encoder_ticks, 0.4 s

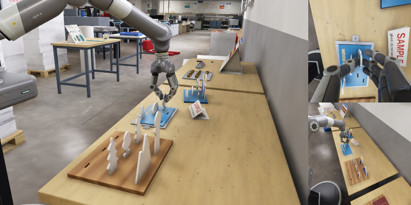R joints -47 54 4 66 -26 68 31, 541 527 80, 8 1 -100, 99 6 8, 3, tips 0 -12 174, 30 21 178, 0 15 176, -30 21 178. Torso joints 750. Camera 901 -547 439, -34 88 -33, 93 36 2
1517,2658,2093,2795,1750,2818,2401,3,0,-12,174,30,21,178,0,15,176,-30,21,178,750

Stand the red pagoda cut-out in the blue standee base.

1517,2647,2093,2796,1748,2830,2394,14,0,-20,175,30,21,178,0,19,177,-30,21,178,750
